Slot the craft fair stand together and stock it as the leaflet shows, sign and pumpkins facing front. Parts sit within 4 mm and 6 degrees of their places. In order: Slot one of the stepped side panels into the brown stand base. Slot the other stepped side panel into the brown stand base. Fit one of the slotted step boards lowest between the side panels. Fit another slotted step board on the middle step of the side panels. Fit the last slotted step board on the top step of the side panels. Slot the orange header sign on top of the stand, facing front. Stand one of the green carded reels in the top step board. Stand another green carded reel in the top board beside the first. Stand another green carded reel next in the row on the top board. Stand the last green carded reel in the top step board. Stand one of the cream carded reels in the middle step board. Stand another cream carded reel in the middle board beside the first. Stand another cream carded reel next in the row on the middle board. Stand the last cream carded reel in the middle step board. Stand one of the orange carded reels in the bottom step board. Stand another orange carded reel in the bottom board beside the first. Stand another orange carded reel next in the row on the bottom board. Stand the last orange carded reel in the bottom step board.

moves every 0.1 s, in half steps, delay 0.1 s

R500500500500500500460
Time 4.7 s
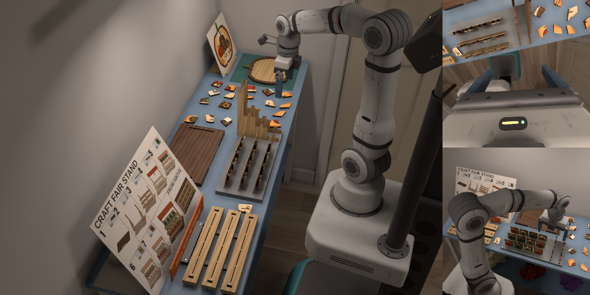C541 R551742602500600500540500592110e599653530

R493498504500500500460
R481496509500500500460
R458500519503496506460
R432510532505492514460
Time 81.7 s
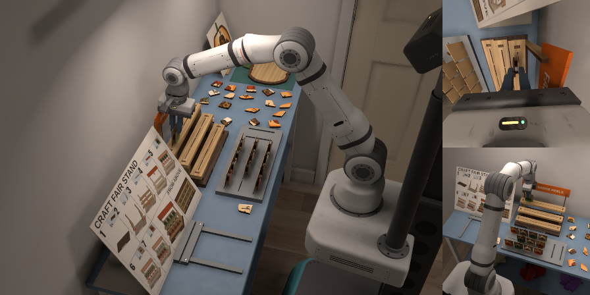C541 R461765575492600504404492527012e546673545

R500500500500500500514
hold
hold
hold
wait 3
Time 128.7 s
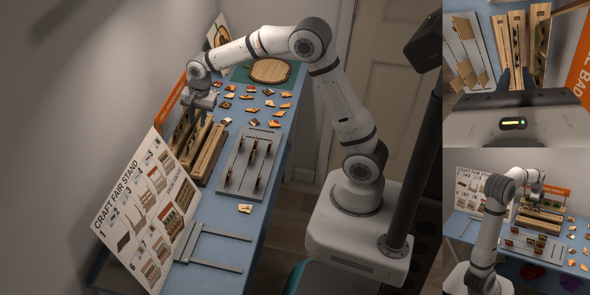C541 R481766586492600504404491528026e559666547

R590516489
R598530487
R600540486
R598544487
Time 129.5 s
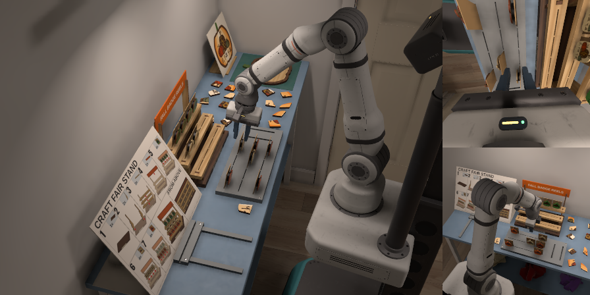C541 R518781581492600504404491528026e577658542

R543530494
R524522497
R513518499
R506510500
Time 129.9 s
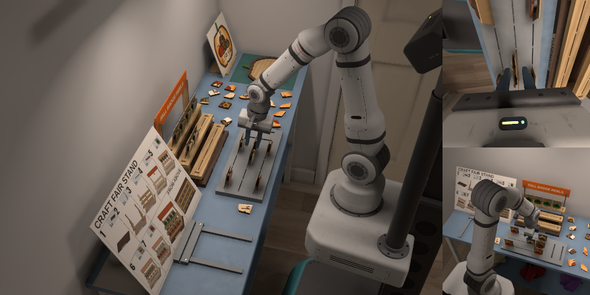C541 R525786580492600504404491528026e578658542

hold
hold
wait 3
R497514500
R497528500
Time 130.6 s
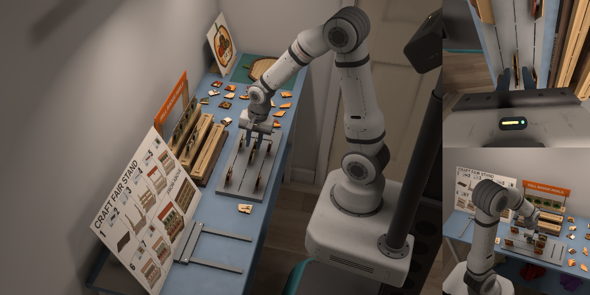C541 R525787580492600504404491528026e578658543

R497534500
R499530501
R500518500
hold
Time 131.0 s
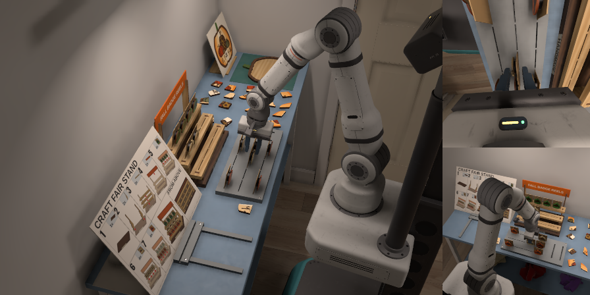C541 R524793580492600504404492528026e573660546

hold
R500500500500500500474
R500500500
hold
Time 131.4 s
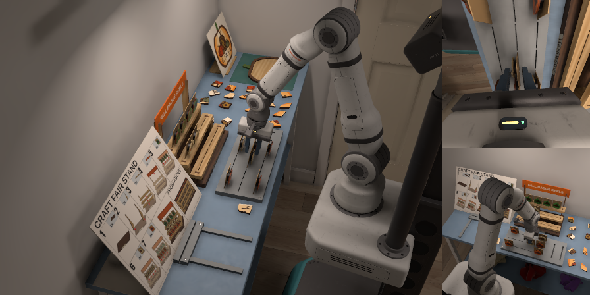C541 R524793580492600504404492528025e572660546

hold
hold
hold
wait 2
R500494500
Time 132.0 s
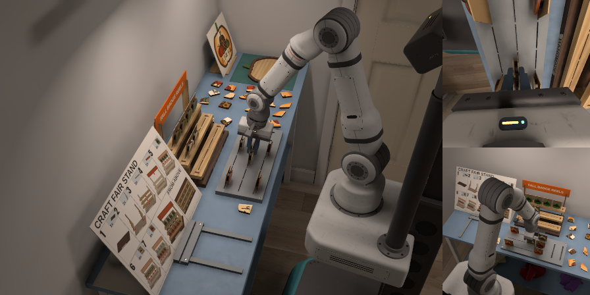C541 R524793580492600504404492528012e573660546

R500486500
R500480500
R500478500
R501466499
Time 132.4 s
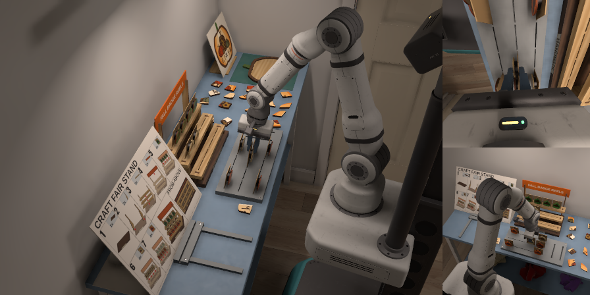C541 R524790580492600504404492528012e575659545

R500448500
R493428504
R480418510
R453426523
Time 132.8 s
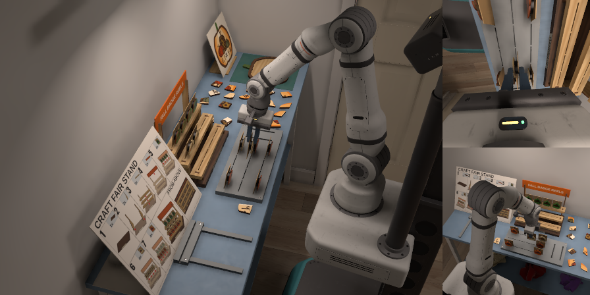C541 R523777581492600504404491528012e583656539

R429440534
R409462542
R400478544
R398492545
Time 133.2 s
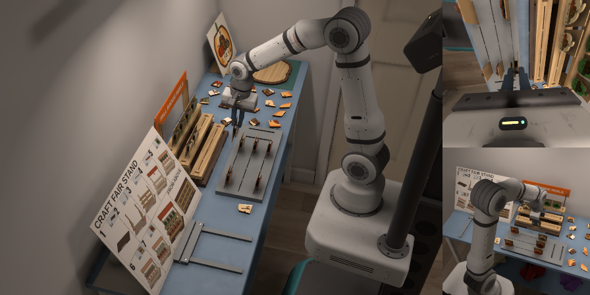C541 R506767589493600503404492528012e574659544

R397498547
R404506543
R414510539
R436512531
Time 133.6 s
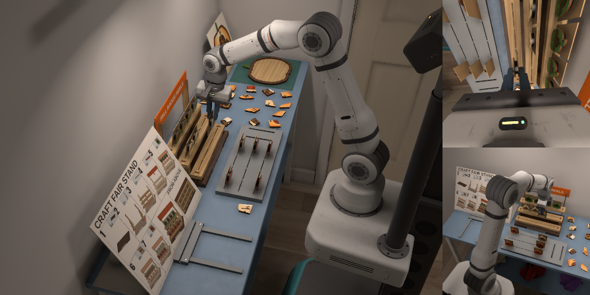C541 R488768597493600503404492528012e563665550

R456510520
R477510510
R491510505
R499506501
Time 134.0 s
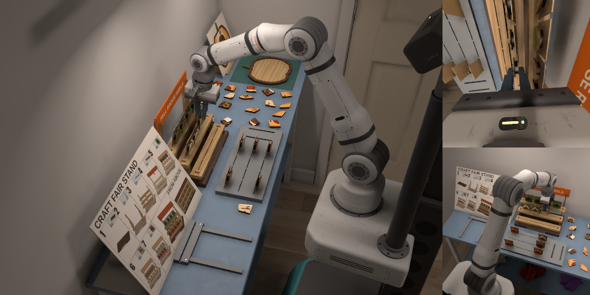C541 R480770601492600504404492528012e554671555

R500502500
hold
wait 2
R501502501
R501506501
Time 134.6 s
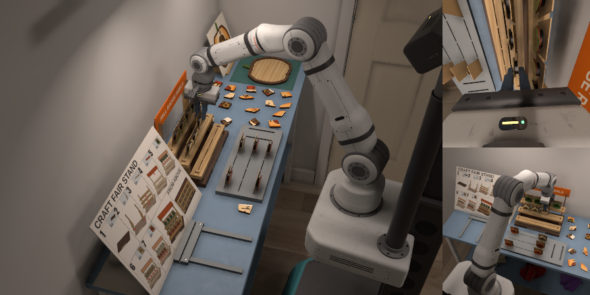C541 R480770601492600504404492528012e554671555

R500508500
R500506500
R501504499
R501504499
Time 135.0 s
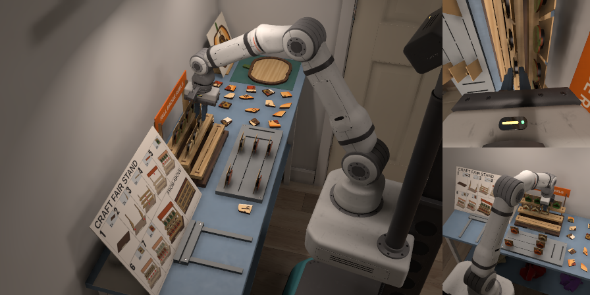C541 R480772601492600504404492528012e554671555

R500504500
R500504500
R501504501
R500506500
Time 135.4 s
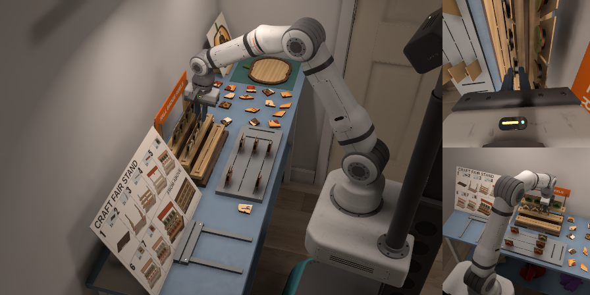C541 R480773601492600504404492528012e553672555

R500508500
R500508500
R500506500
R500504500
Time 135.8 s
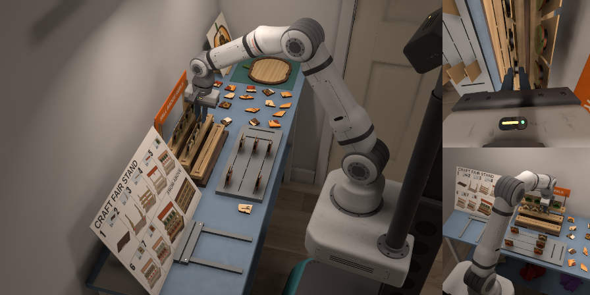C541 R480774601492600504404492528012e553672556

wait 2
R500500500
hold
R500500500500500500514
hold
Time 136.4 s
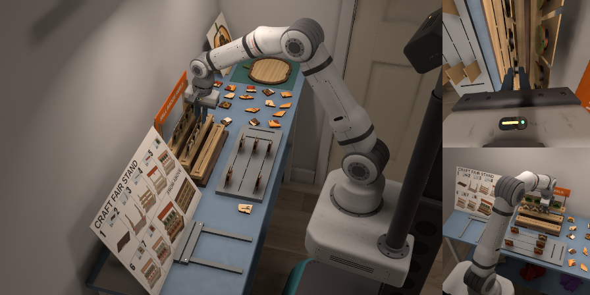C541 R480775601492600504404492528012e553672556

hold
hold
hold
hold
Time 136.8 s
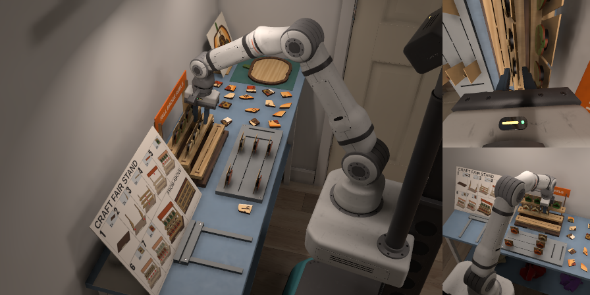C541 R480775601492600504404492528026e553672556

R500498500
R501486499
R503472500
R504458499
R510456499
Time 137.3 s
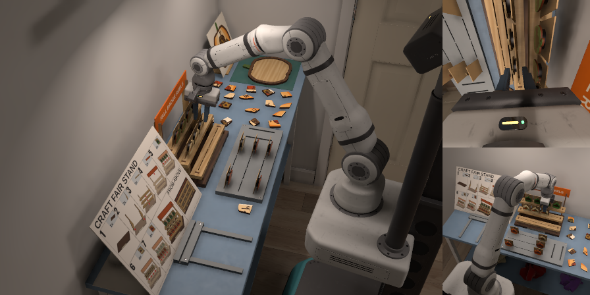C541 R480770601492600504404491528026e555671555

R527472497
R550494496
R574520493
R590536492
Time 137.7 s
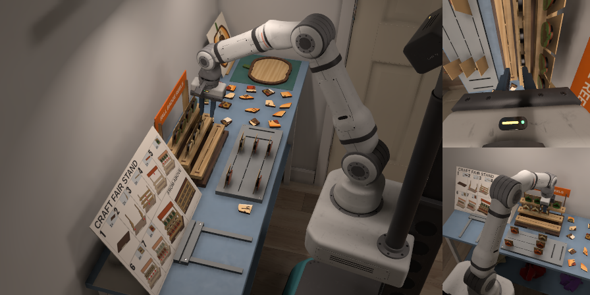C541 R487767600492600504404491528026e559668553

R597548494
R595552492
R587552492
R575548494
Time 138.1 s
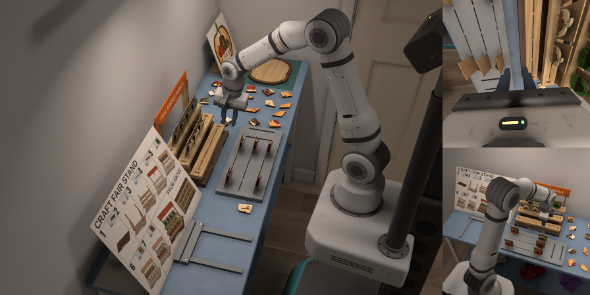C541 R509779598492600504404491528026e569663551

R554538497
R534528499
R517520498
R507516499
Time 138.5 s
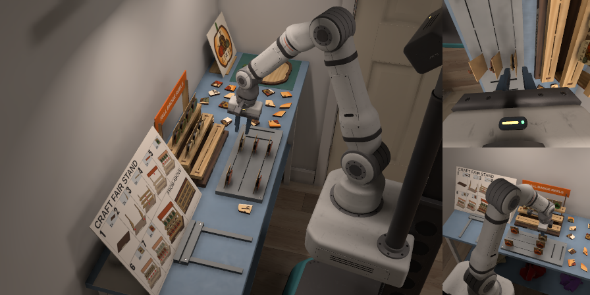C541 R517785598492600504404491528026e571662552

hold
hold
hold
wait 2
R500514500
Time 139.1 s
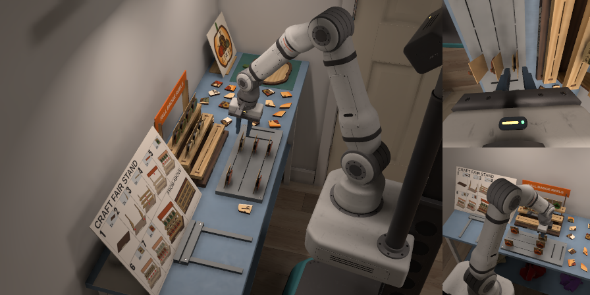C541 R517786598492600504404492528026e570663553

R500526500
R499534501
R497530503
R499518501
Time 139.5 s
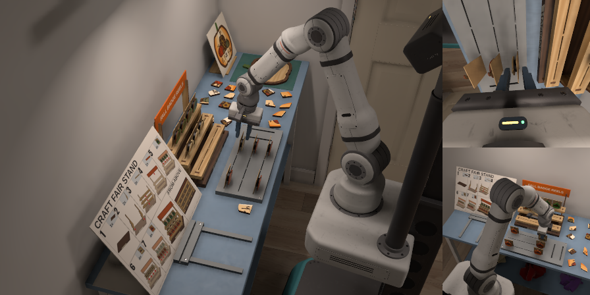C541 R517792598492600503404492528026e567665556

R500506500
hold
R500498500500498500474
R500500500
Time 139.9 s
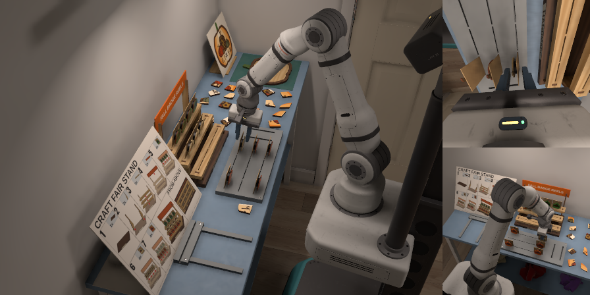C541 R517793598492600504404492527026e567665556

hold
hold
hold
hold
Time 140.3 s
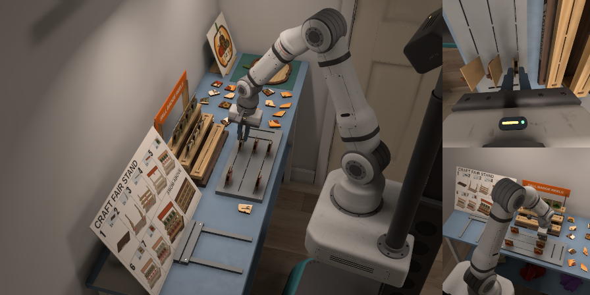C541 R517793598492600503404492527012e567665556

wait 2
R500492500
R500484500
R500480500
R500476500
R493464504
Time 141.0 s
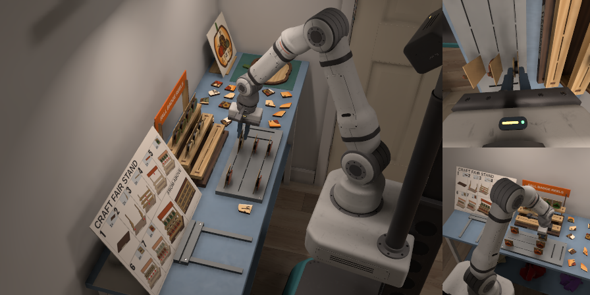C541 R517790598492600504404492527012e568664554

R482450510
R456442523
R430438536
R411442545
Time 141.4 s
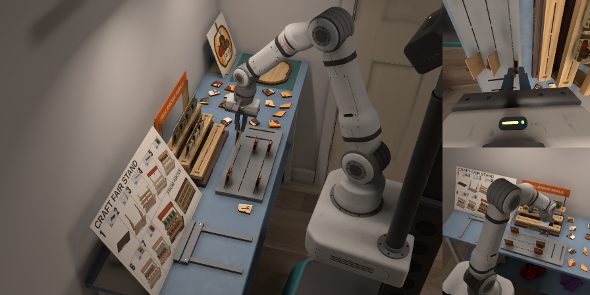C541 R511780601492600504404492527012e569664553

R408450547500502500500
R411460548
R418470544
R436486533
